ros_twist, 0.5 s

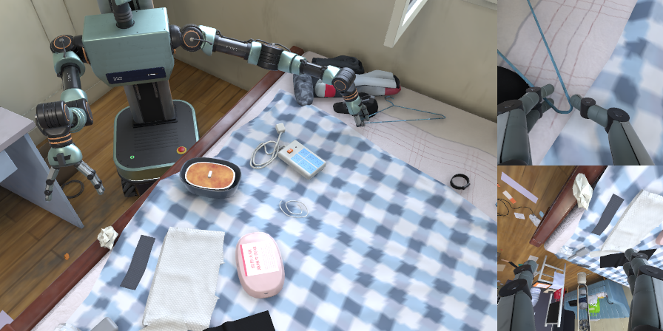R 736 -169 296, 50 0 -87, 0 100 0, 126, tips 0 -75 146, 12 74 147, -12 74 147. L 412 882 41, 27 41 -87, 89 -46 6, 24, tips 0 -5 138, 12 -46 147, -12 -47 146. Camera 1536 213 1309, -62 10 -78, 18 98 -1

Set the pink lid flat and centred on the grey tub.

right_twist: {linear: {x: 0.000, y: 0.000, z: 0.000}, angular: {x: 0.00, y: 0.00, z: 0.00}}
right_gripper: {position: 0.126}
right_thumb: {thumb_x: 0.000, thumb_y: 0.000, thumb_z: 0.000}
right_index: {index_x: 0.000, index_y: 0.000, index_z: 0.000}
right_middle: {middle_x: 0.000, middle_y: 0.000, middle_z: 0.000}
left_twist: {linear: {x: 0.002, y: -0.013, z: -0.002}, angular: {x: -0.01, y: -0.01, z: -0.29}}
left_gripper: {position: 0.020}
left_thumb: {thumb_x: 0.000, thumb_y: -0.002, thumb_z: -0.002}
left_index: {index_x: 0.000, index_y: 0.000, index_z: 0.000}
left_middle: {middle_x: 0.000, middle_y: 0.000, middle_z: 0.000}
